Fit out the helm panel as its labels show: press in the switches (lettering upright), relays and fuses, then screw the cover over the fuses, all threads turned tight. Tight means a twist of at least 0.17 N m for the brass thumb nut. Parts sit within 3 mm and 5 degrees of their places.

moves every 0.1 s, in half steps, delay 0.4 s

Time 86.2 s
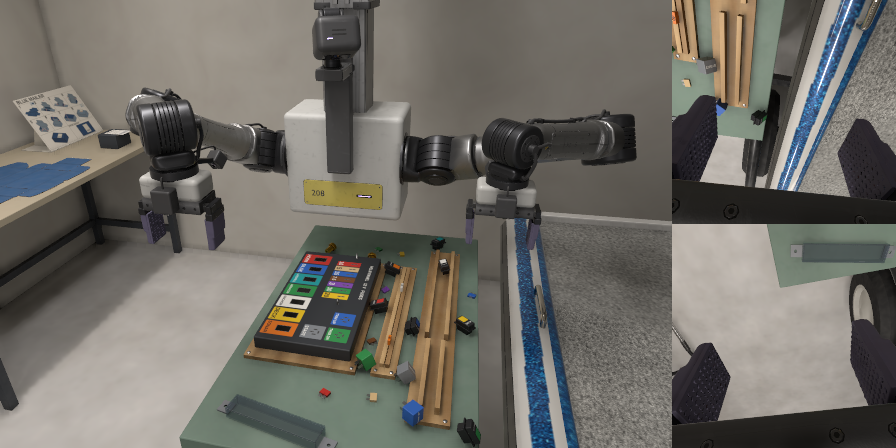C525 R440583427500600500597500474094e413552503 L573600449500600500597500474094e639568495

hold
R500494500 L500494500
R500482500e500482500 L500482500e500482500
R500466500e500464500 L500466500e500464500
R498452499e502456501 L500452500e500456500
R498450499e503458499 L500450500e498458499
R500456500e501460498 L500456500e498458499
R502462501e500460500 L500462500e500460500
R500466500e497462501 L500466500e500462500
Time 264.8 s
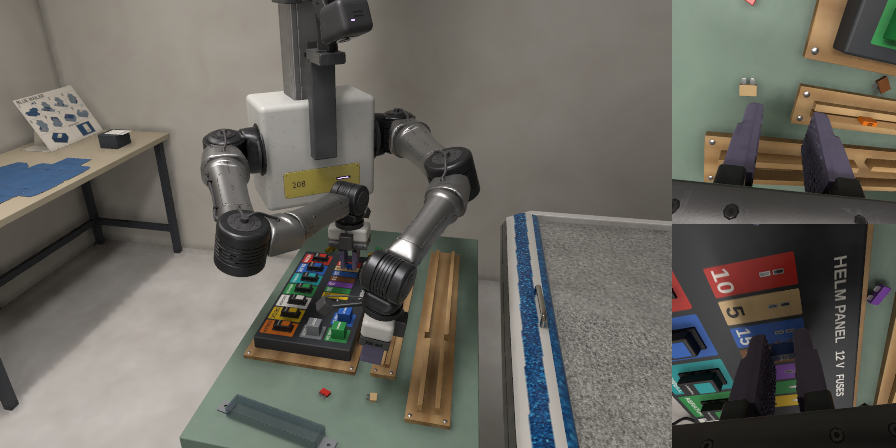C525 R508653522500600500597500474018e455602460 L513649432490599511521492597033e561586496

hold
L499502502
hold
hold
hold
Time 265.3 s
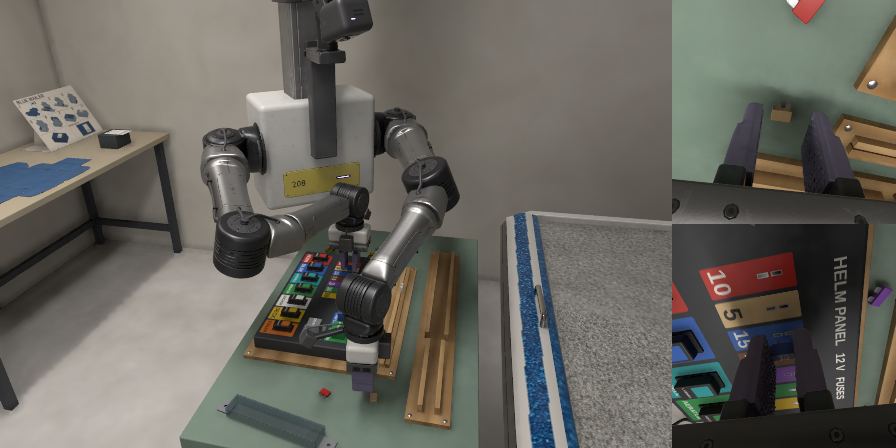C525 R508654521500600500597500474018e455603460 L510659427500600500516500599033e550590495

R498504499
R498510499 L500500500
R500510500
R500508500
R500506500
R500508500
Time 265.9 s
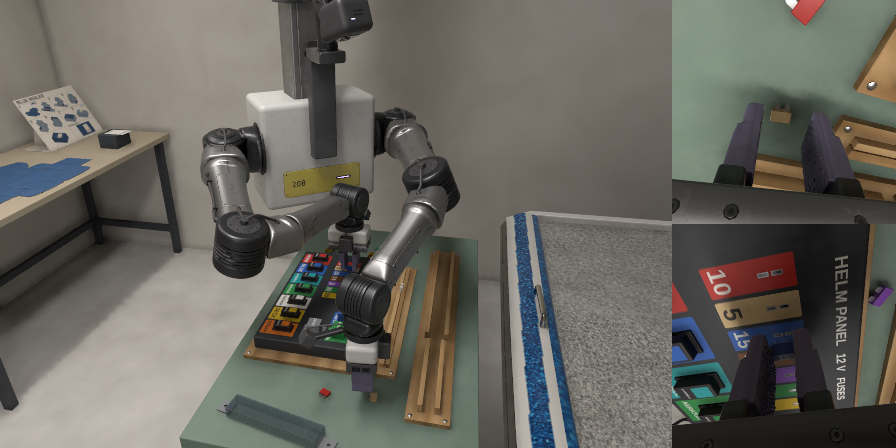C525 R508655521500600500597500474018e454603460 L510659427500600500516500599033e550590495

R499512502
R499512502
R497512501
R497512501502500501500
hold
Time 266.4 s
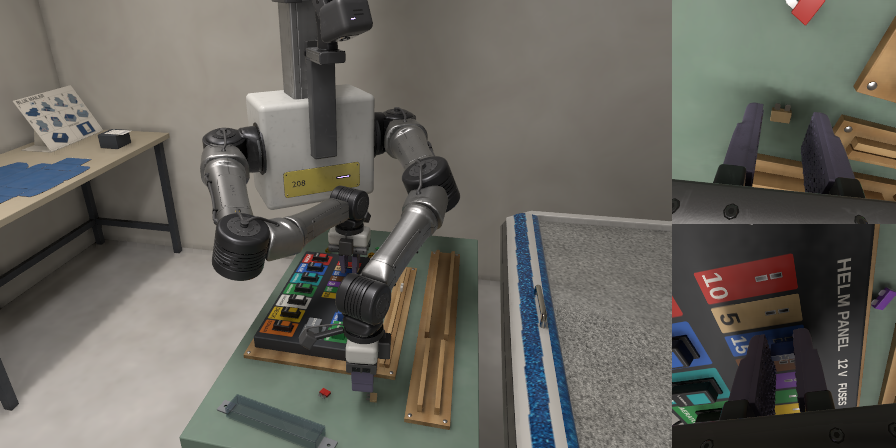C525 R508656521500600500597500474018e454604460 L510659427500600500516500599033e550590495

hold
R499508502
R499502502499500502510
R499502502500500500508
hold
hold
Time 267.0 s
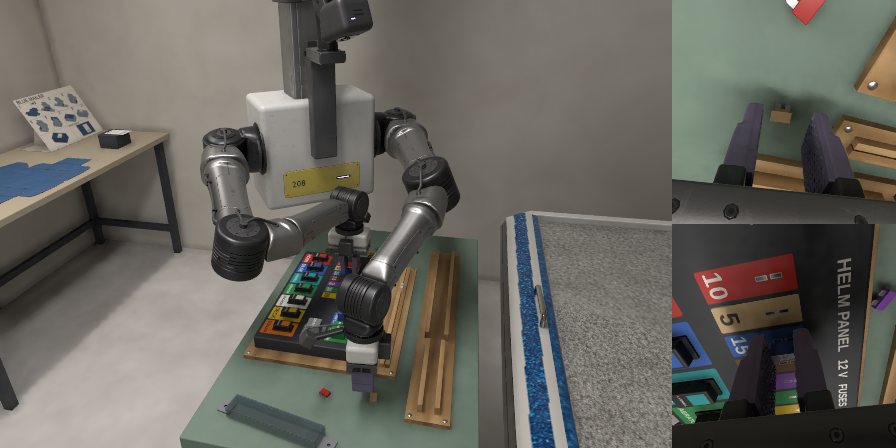C525 R508656521500600501597500474018e454604460 L510659427500600500516500599033e550590495

hold
hold
R501498498
R500490500
R500484500
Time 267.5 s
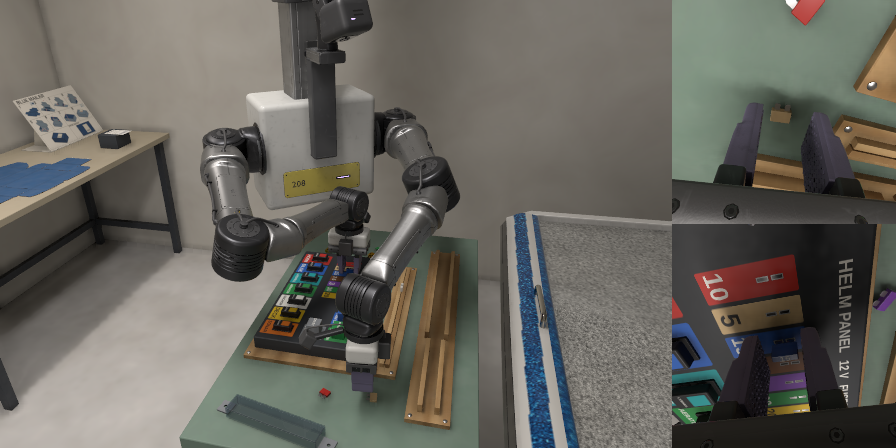C525 R508657521500600500597500474026e454604460 L510659427500600500516500599033e550590495

hold
hold
R502500501500500500474
hold
R500500500
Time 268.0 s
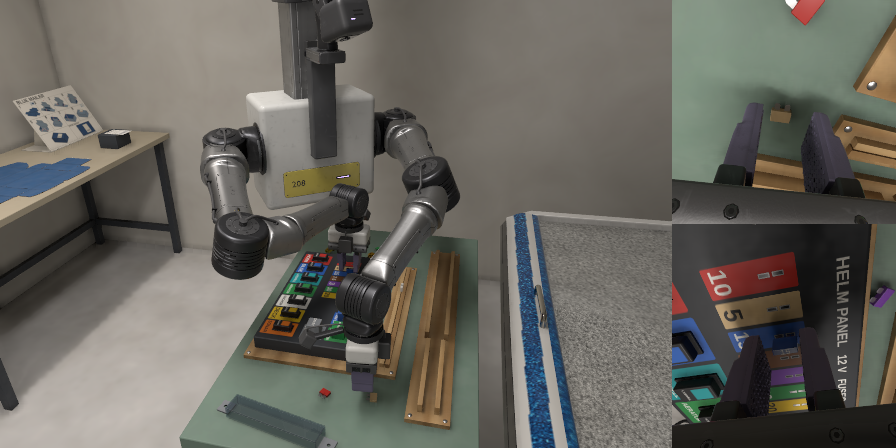C525 R508654521500600501597500474026e454603460 L510659427500600500516500599033e550590495

hold
hold
hold
hold
hold
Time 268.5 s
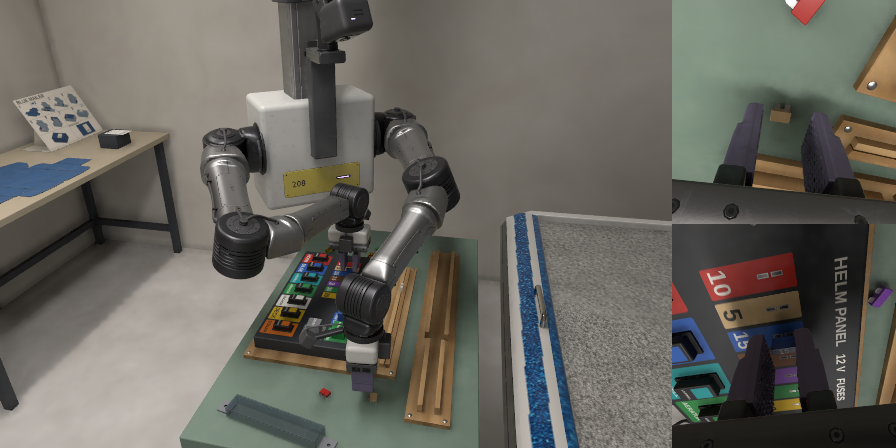C525 R508654521500600501597500474015e454603460 L510659427500600500516500599033e550590495

hold
R500504500
R500508500
R500512500
R497516501
R497524501
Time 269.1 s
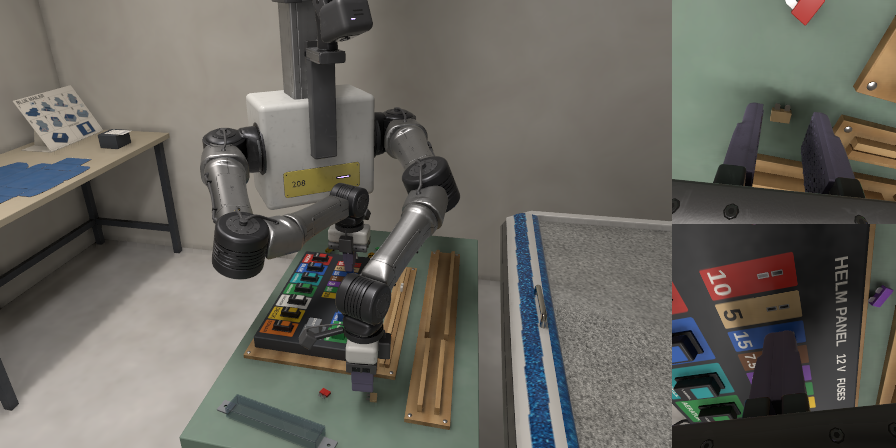C525 R508654521500600501597500474000e454603460 L510659427500600500516500599033e550590495

R496530499499500502500
R496532499
R496536502
hold
R496526499
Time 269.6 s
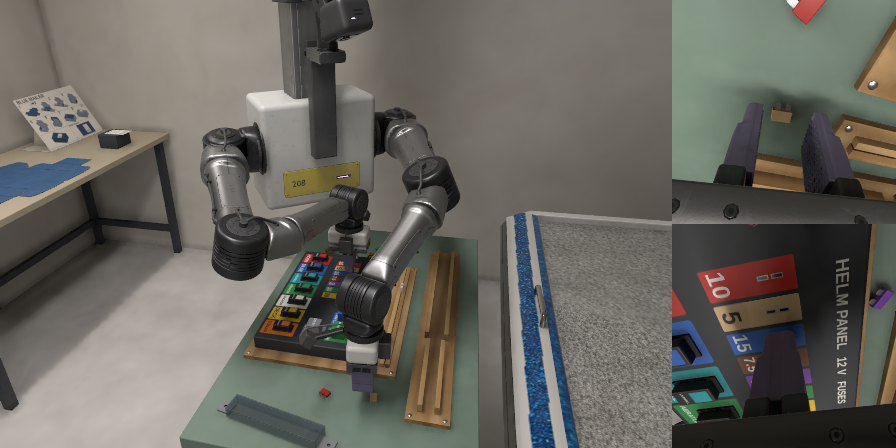C525 R508655521501600501597499474000e454604460 L510659427500600500516500599033e550590495

R497518501
R497508501
R498506499
hold
hold
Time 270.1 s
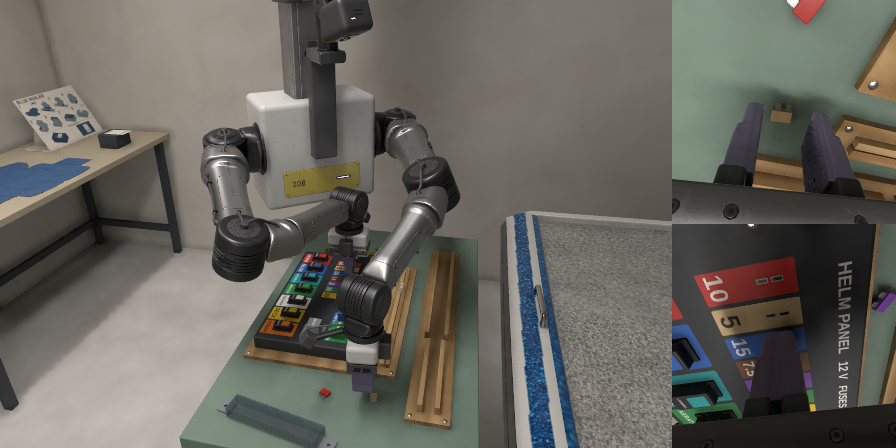C525 R508657521501600500597499474000e454605460 L510659427500600500516500599033e550590495

hold
R498502499
R499498497500500500526
R499496497
R500498500
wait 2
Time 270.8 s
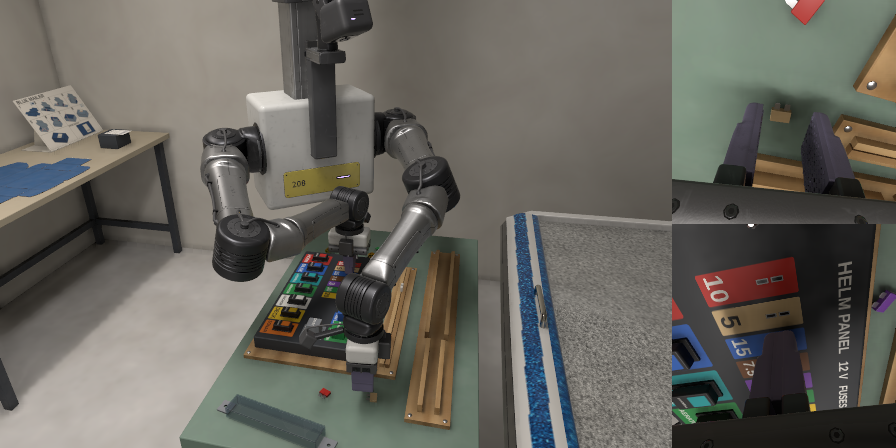C525 R508656522500600500597500474000e454605460 L510659427500600500516500599033e550590495

hold
hold
R500506500
R500512500
R500510500
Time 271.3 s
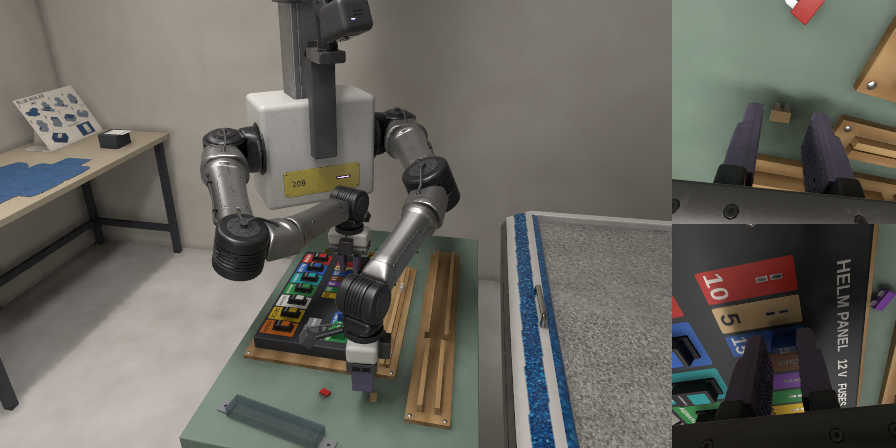C525 R508656521500600500597500474026e454604460 L510659427500600500516500599033e550590495

hold
hold
R500500500500500500474
hold
hold
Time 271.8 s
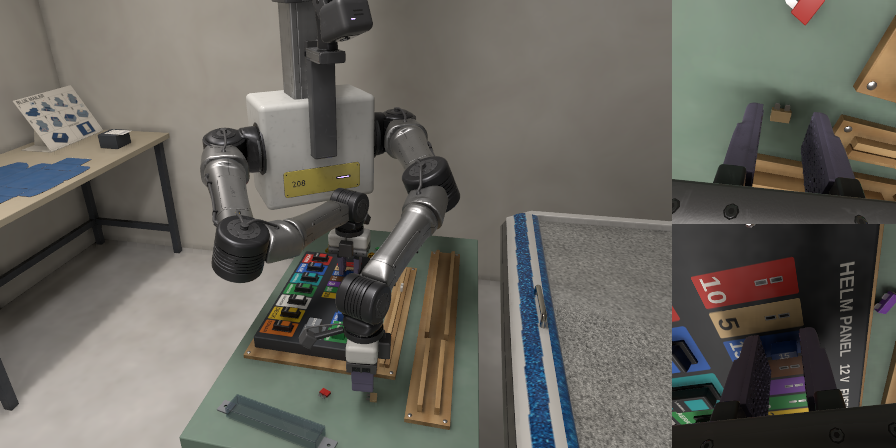C525 R508658521500600500597500474026e454605460 L510659427500600500516500599033e550590495

hold
hold
hold
hold
R500498500
R500496500
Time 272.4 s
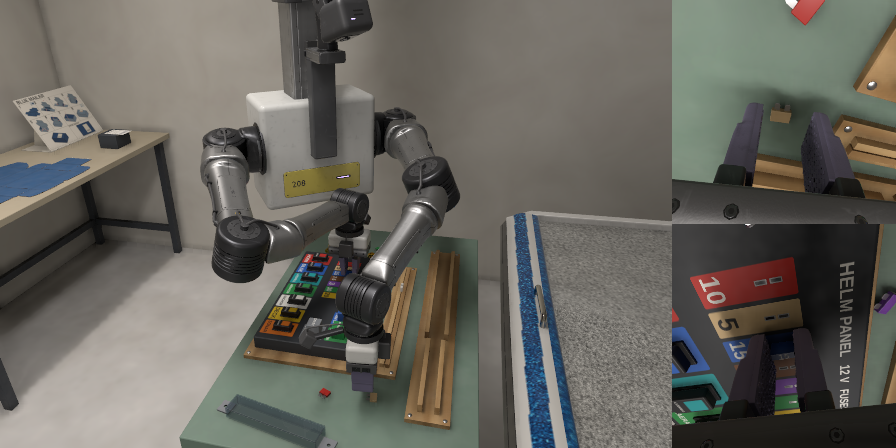C525 R508658521500600500597500474018e454605460 L510659427500600500516500599033e550590495

hold
hold
R500496500500500500512
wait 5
R500494500 L500498500
R500482500 L500492500
R498464496506500499500
R492446490517502497500 L500502500
R478436468530504491500 L498508499
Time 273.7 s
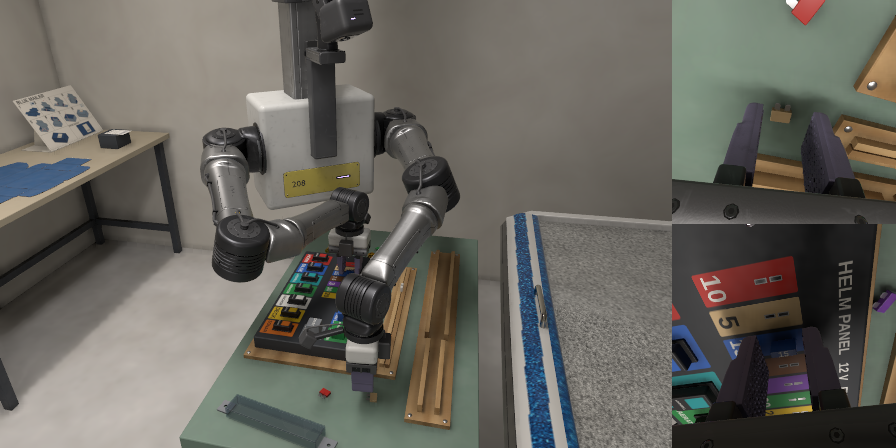C525 R508657521500600500597500474030e454605460 L510659427500600500516500599033e550590495

R462434443544506489500 L498506499
R448438424552506487500
R443446413553504485500
R441454409552504487500
R441458409552506487500
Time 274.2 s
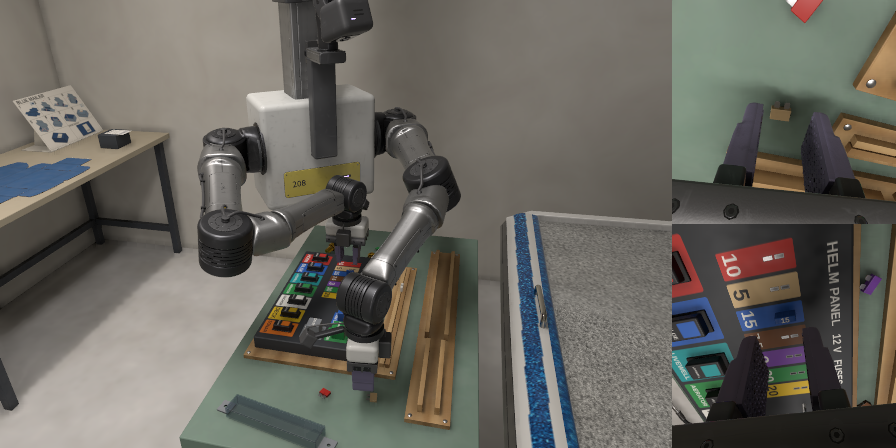C525 R506646518504599513596500473030e444600457 L510659427500600500516500599033e550590495

R440458406552506487500
R440460404554504488500 L500500500
R440464404556502489500
R440464404558502489500
R450470418556502489500e490512508
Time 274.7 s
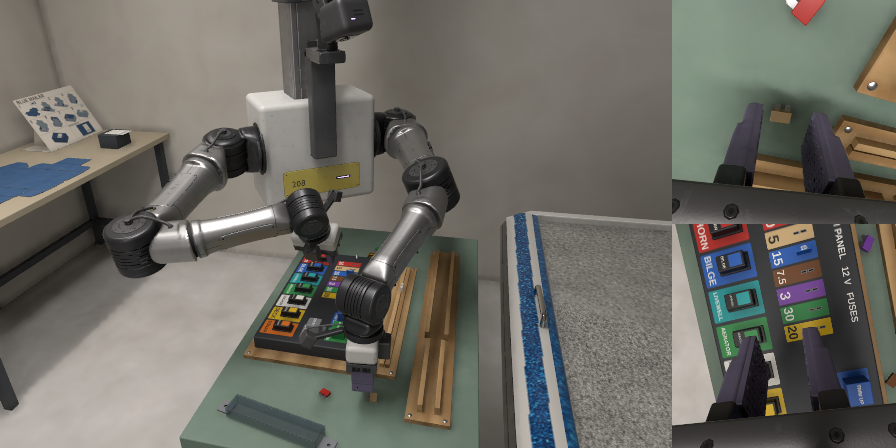C525 R491631495517580557595503468030e403602462 L510659427500600500516500599033e550590495

R467480446544502491500
R482490473529502496500
R494498491513500499500
hold
hold
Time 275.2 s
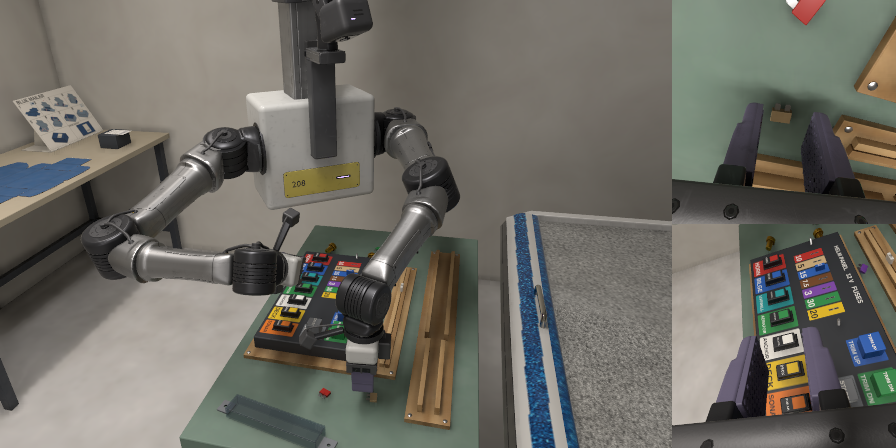C525 R476620470526539588594509468030e392606468 L510659427500600500516500599033e550590495

hold
L500510500
L499520502
L497530501
L498534499
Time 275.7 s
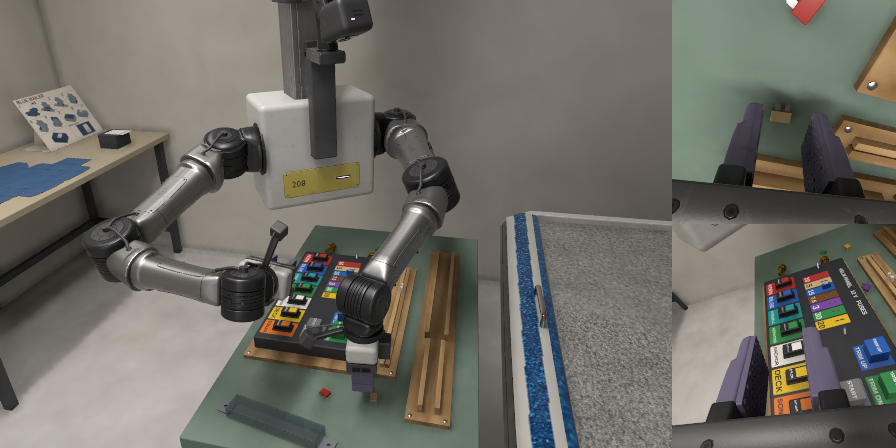C525 R473619466527526592594511469030e392608468 L510659427500600500516500599033e550590495

L500530500
L502524501
L500518500
L500510500
L500504500
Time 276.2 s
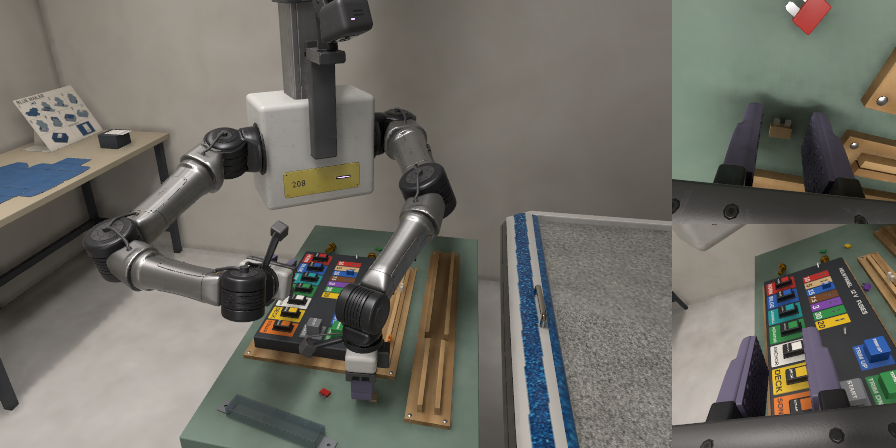C525 R473619466527527592594511469030e392608468 L510665427500600500516500599033e548595495

hold
L501500498500500500467
L500500500
hold
L500500500
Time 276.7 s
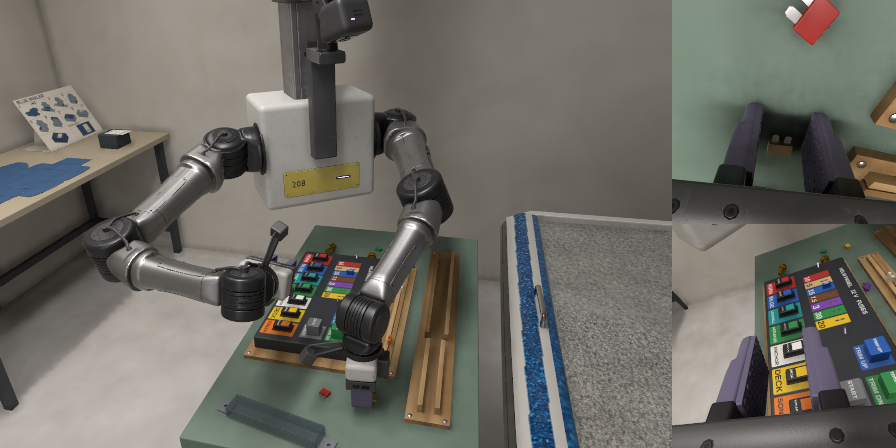C525 R473619466527527592594511469030e392608468 L510669427500600500516500599033e548597495

hold
hold
hold
hold
L500486500
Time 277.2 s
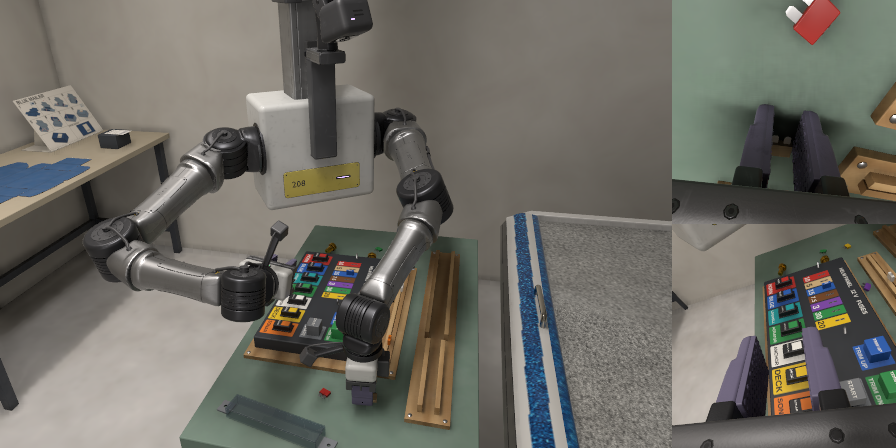C525 R473619466527527592594511469030e392608468 L510669427500600500516500599018e548597495

L503472502
L520462509499506502500
L541456521499516504500
L563448543499532509500
R506502499500500500505 L573444567499548512500
R526506494506502506500 L568440585497560515500e638444545
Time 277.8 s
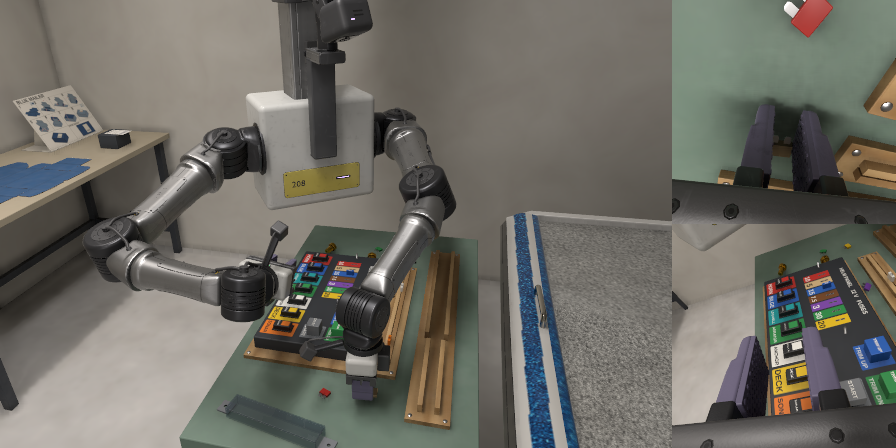C525 R473619466527527592594511469030e392608468 L510665428500600500516500599018e549595495

R551510486513504513500 L554442595496566517500e626452554
R579518479517504518500 L539446596493568517500e611462561
R601524479517504521500 L525450594490568518500
R612526491519504522500 L512452593490568518500
R606526507520504521500 L500454589488568518500
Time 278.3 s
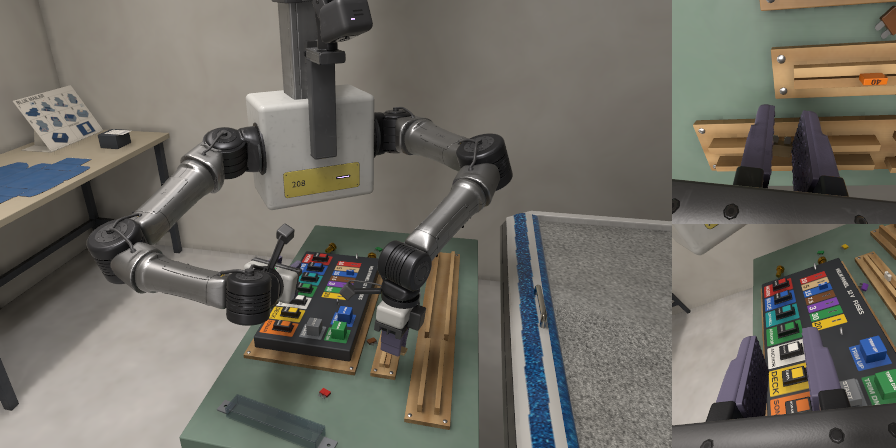C525 R477620465527525593594515468030e394608467 L527651444490599499554507584018e579581502

R574522526514504515500e557512495 L484462584483566518500
R538514540506502509500 L470464576480566518500
R514506533 L449468562480566518500
R505504521 L433472549479564517500
R502500508 L433480524481548514500e479502481
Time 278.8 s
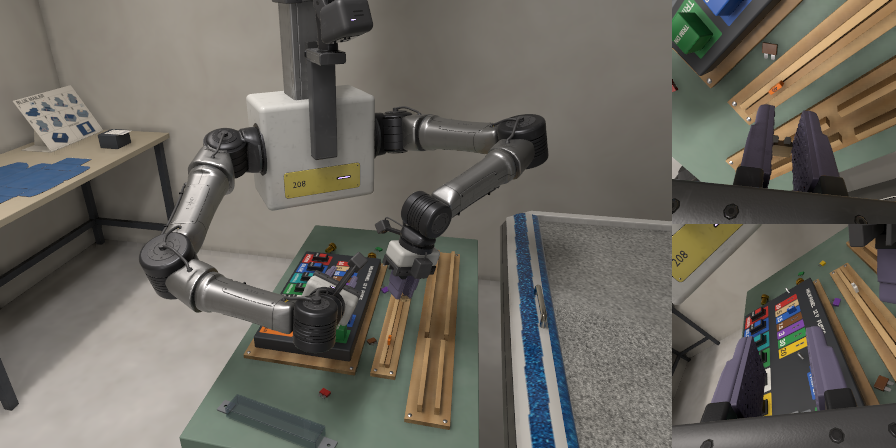C525 R504626463527514595588538470035e420614461 L531637469473596499591526533018e604575518

R501500503 L441488506486532510500e474504475
L456494497492518504500e479506478
L473500496496510502500e481502485
L489502498
L497500498
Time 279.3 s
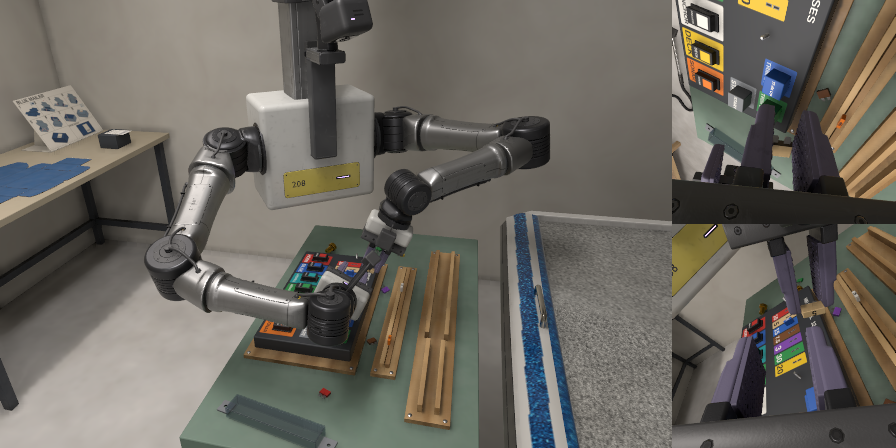C525 R508627470527513595586540470035e422615461 L516630482459591500589540477018e607576520

hold
hold
hold
hold
R503502509
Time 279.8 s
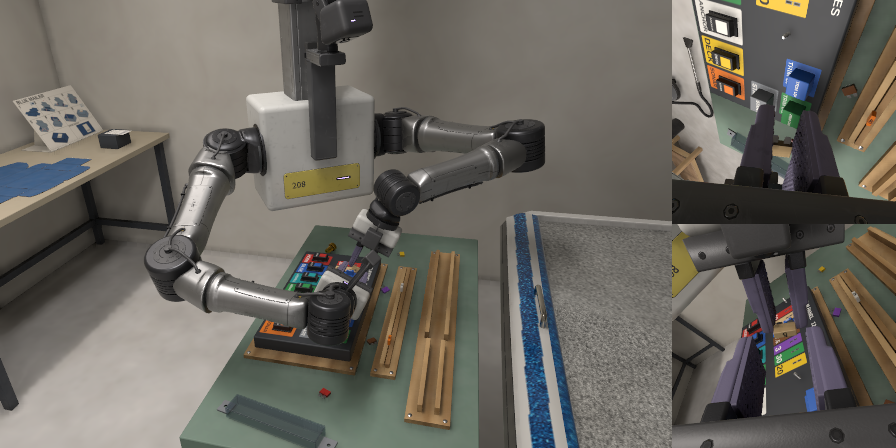C525 R508627470527513595586540470035e422615461 L511629481458591500587540470018e603576516

R507504519
R509504523
R507504522
R505502518
R502502511
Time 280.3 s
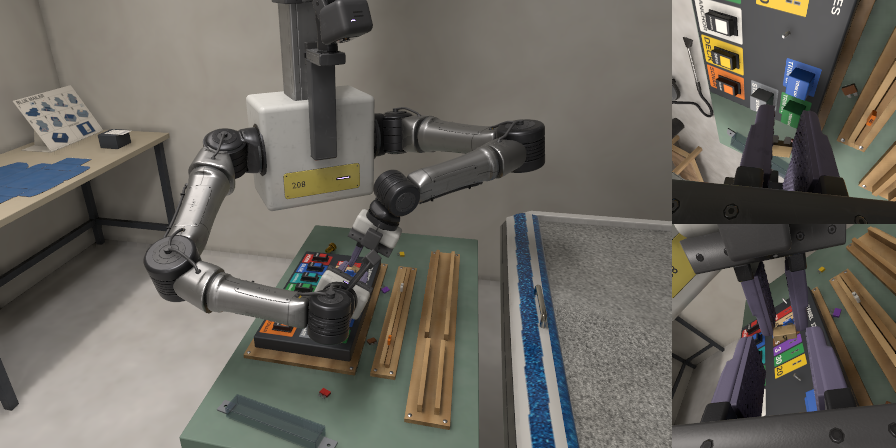C525 R508628471527513595586540470035e422616461 L511629481458591500587540470018e603576516

hold
hold
R500500500500500500465
hold
hold
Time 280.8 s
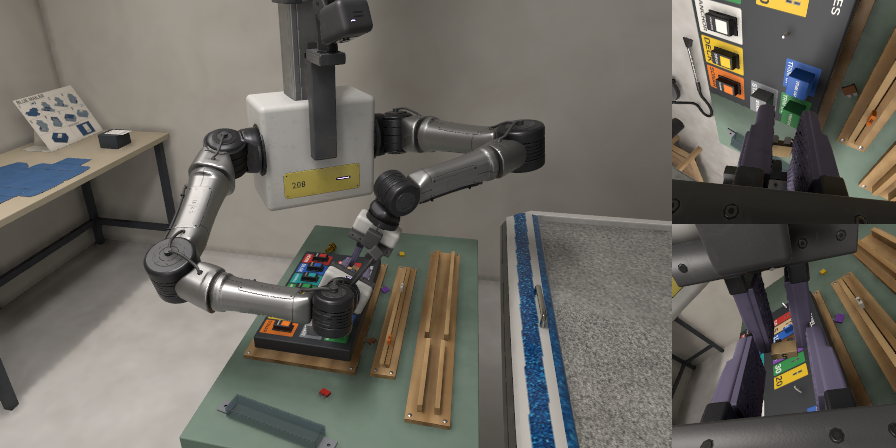C525 R510628476527513595586540470035e421617461 L511630481458591500587540470018e603576516

hold
hold
hold
hold
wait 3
L500500500500500500515
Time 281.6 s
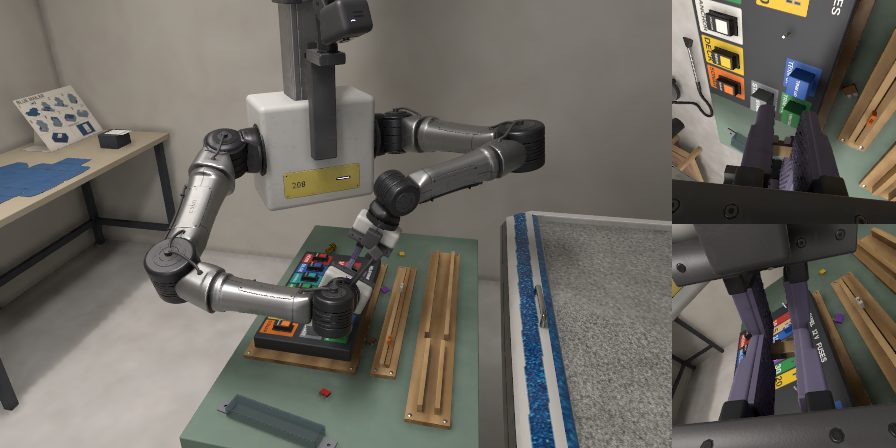C525 R510628476527513595586540470018e421617462 L511629481458591500587540470018e603576516

hold
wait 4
R499498494 L504492501
R495498482 L509480501
R492498476491500499500 L521468502
R491500482476498500500 L537456506
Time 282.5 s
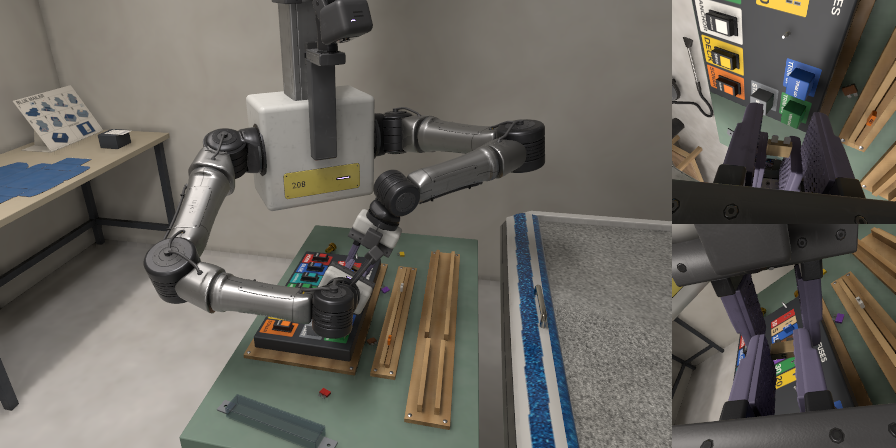C525 R510628476527513595586540470018e421617462 L511629481458591500587540470033e603576516

R491506506458496501500e484458492 L566460516
R495512543444494501500 L598480530
R500518575437492501500 L616500540
R503524596434490501500 L618516546e576520602
R505524603435488504500 L603522541e563518596
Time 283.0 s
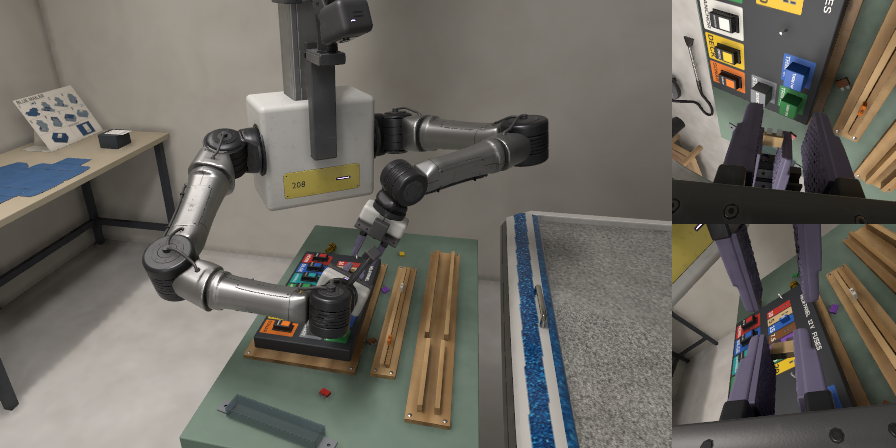C525 R508628472527521594587538467018e421614461 L515623482458591500587540470033e607574520

R506526605438488506500 L578520531e543514575
R508528607441486506500 L548514518
R508532607441484506500 L522506507
R507538604440482510500
R506546598439482512500
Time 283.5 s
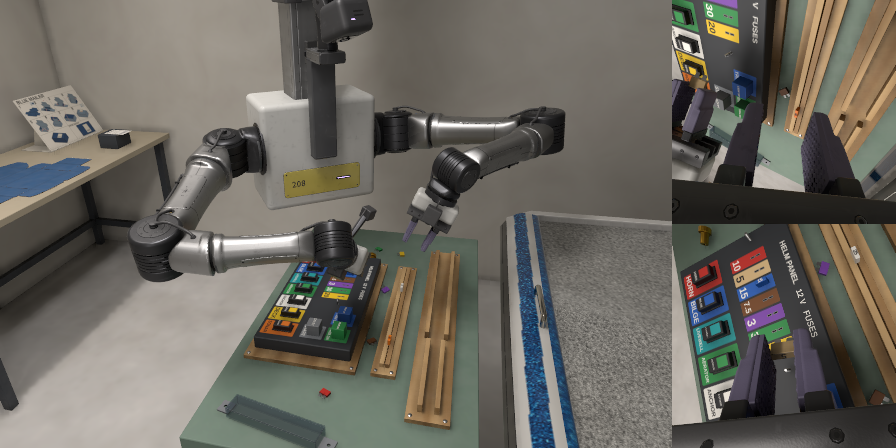C525 R508634492519571568590516459018e418601458 L544623492457590500586541470033e626577545

R506550577447486510500 L500500500
R504550544463490509500
R500542517477494506500
R498528503
R500514500
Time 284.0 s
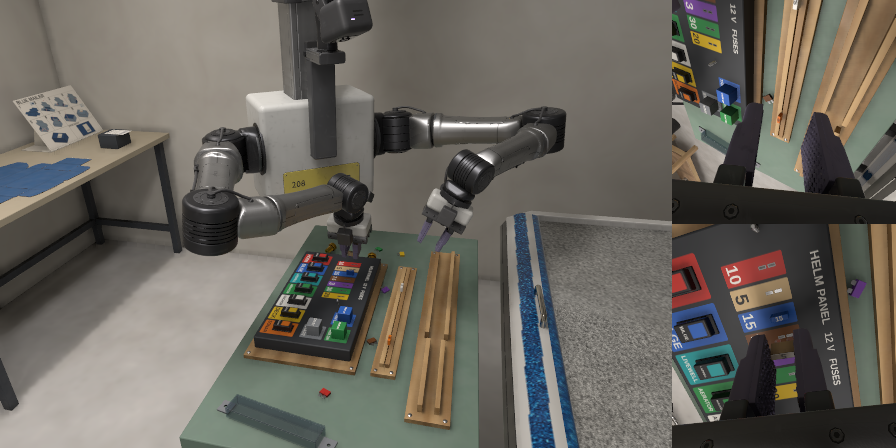C525 R509644521505598519595502469018e448588457 L551624494458591500586540470033e629578551

R500508500
hold
hold
hold
R500504500
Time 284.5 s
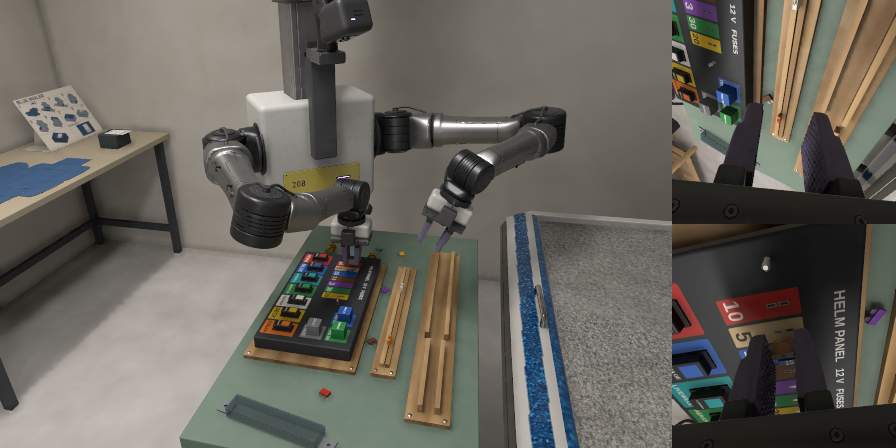C525 R510653527500600500596500474018e465589461 L551624494458591500587540470033e629578551

R500508500
R500508500
R500506500
R500506500
R500508500
R498510499
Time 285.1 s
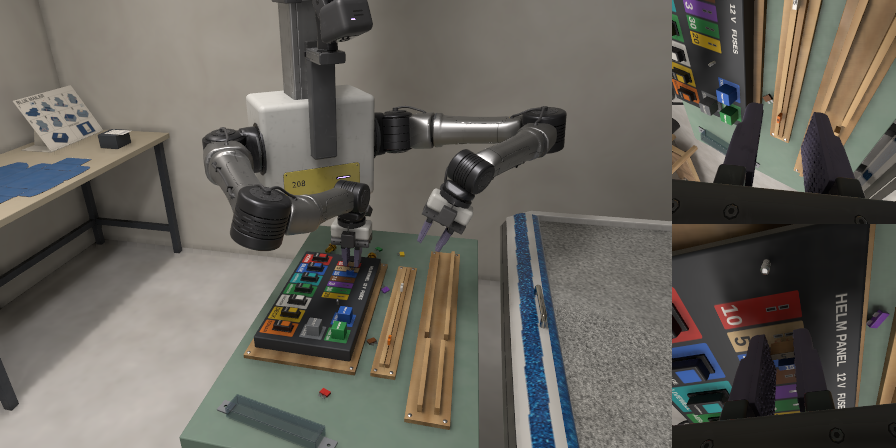C525 R510655527500600500596500474018e465590461 L551624494458591500587540470033e629578551

R498512499499500502500
R498512499
hold
hold
R500506500
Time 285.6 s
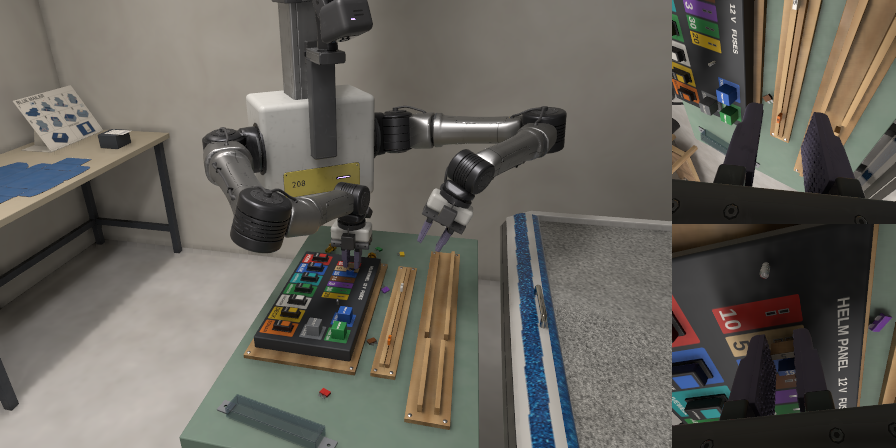C525 R510656527501600500596500474018e465591461 L551624494458591500587540470033e629578551

R500502500500500500510
R500500500500500500508
hold
hold
hold
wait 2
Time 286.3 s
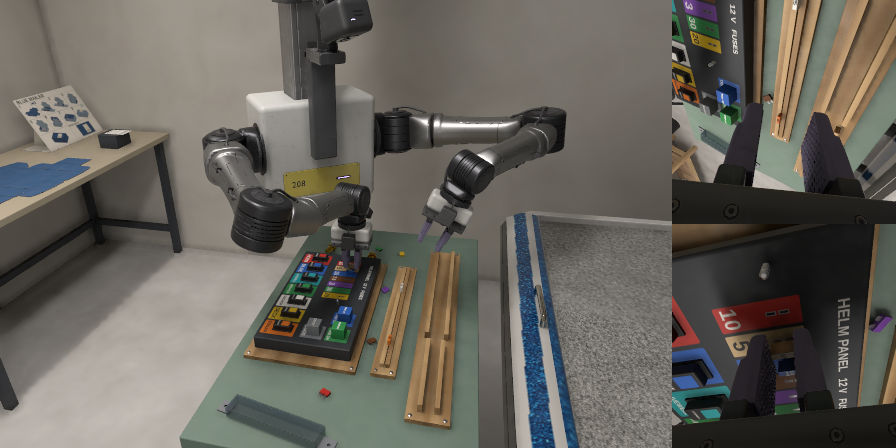C525 R510656527500600500596500474018e465591462 L551624494458591500587540470033e629578551

R500492500
R500486500
hold
hold
R500500500500500500474
hold
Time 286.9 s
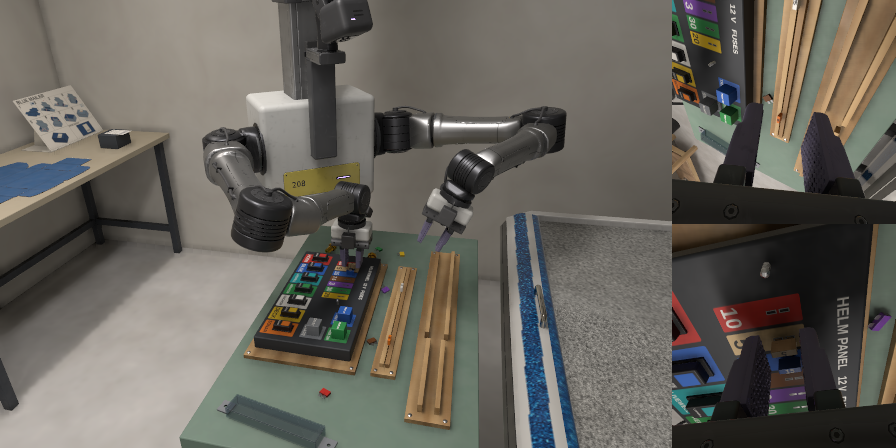C525 R510655527500600500596500474026e465591462 L551624494458591500587540470033e629578551

hold
hold
hold
hold
hold
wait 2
